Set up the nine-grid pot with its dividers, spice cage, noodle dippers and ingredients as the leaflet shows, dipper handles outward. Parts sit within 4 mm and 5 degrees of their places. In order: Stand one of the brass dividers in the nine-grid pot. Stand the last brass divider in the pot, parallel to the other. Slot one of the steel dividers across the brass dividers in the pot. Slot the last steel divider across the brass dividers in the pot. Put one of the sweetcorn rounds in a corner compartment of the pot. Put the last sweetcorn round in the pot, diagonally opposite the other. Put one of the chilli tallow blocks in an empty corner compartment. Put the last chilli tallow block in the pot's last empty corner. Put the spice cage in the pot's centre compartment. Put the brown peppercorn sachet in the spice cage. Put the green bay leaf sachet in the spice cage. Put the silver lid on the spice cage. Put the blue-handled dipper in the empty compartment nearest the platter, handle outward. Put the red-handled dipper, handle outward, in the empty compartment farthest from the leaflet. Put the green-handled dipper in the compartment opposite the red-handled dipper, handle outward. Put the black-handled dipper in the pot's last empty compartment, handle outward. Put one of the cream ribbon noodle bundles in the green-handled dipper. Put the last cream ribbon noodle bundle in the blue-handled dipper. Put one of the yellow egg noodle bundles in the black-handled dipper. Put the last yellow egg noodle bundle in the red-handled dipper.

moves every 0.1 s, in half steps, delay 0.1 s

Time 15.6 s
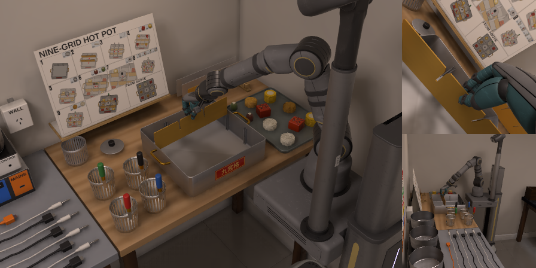C539 R483747578497600508431492572000t512534605i519545605m506543606e563662523

R503512502
R503512502
R503512502
hold
hold
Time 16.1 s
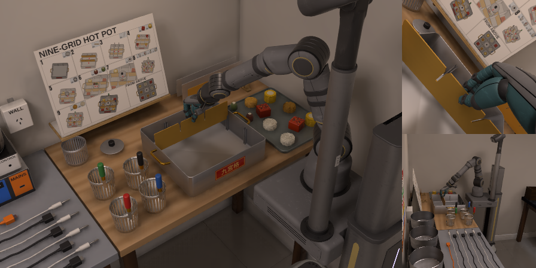C539 R484750578495600507432492572000t512534605i519545605m506543606e562663523

hold
hold
R500518500
R500536500
R501552498
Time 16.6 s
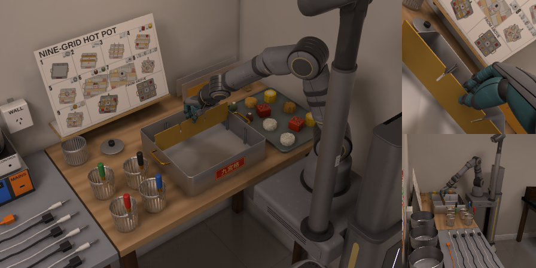C539 R484751578495600507432492572000t512534605i519545605m506543606e560663523

R500554500
R502546501
R502536501t500511496i499496498m499495497
R502520501t500504499i500499500m500498499
Rt500499500i500501500m500501500
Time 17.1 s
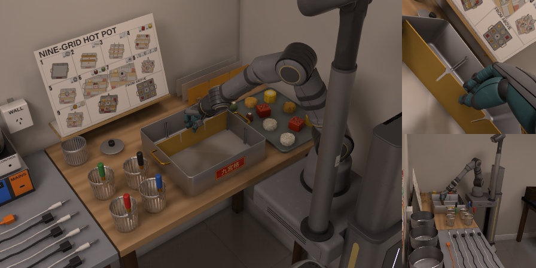C539 R484761578495600506431492572000t512534605i519545605m505543606e553667521

Ri500501500m500501500
R502502501t500498500i500502500m500502500
Rt500498500i500503500m500503500
Rt500494500i500506500m500507500
Rt500494499i500506500m500508499
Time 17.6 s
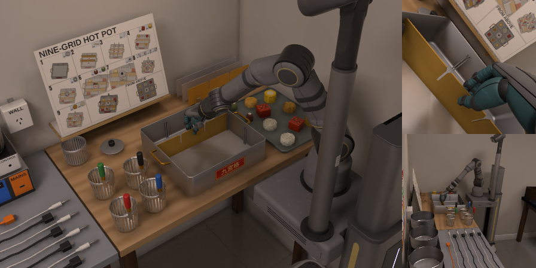C539 R484762578495600507431492572003t512531605i519548605m506546606e553667520

Ri500504500
Rt500498500m500503500
hold
hold
R502474504
R504450511
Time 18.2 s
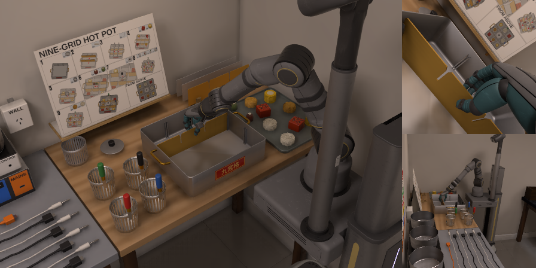C539 R484762578495600507431492572014t512526605i519553605m506553605e553667521

R511426538499502502500
R521420568
R530438603500506500500
R539462624500506500500
R544484635500508500500
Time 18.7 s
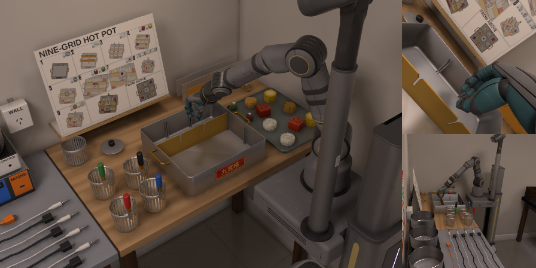C539 R487749589495600507433492574014t512526605i519553605m506553605e563664530

R544496641
R546498642502506501500
R545500644500508503500
R548500643500508503500
R546500642499508502500
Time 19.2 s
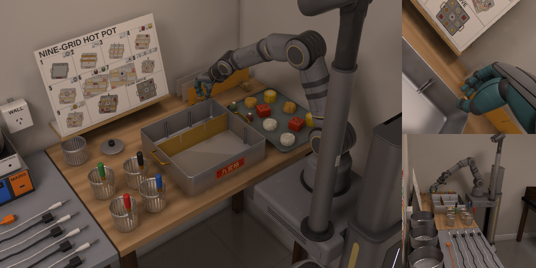C539 R495748616495600507436492577014t512526605i519553605m506553605e564669545

R546500642500506500500
R544500641502506501500
R544500641502508501500
R542500634502508501500
R536500612
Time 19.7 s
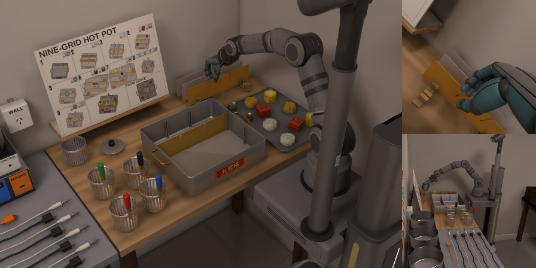C539 R504748644495600506440492580014t512526605i519553605m506553605e566681562

R528500586502504501500
R519500552
hold
hold
hold
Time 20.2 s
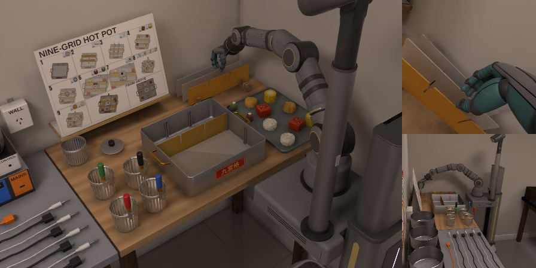C539 R508749658495600507442491581014t512526605i519553605m506553605e567688569

hold
hold
hold
hold
R498500499
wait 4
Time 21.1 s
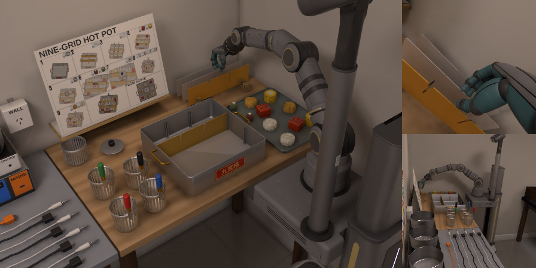C539 R508749658495600507442491581014t512526605i519553605m506553605e566688569

R502516501
R502532501
R502550501
R502556501t500504500i501499501m500497500
R500550500t500507500i501496501m500495500
R500540500m500494500
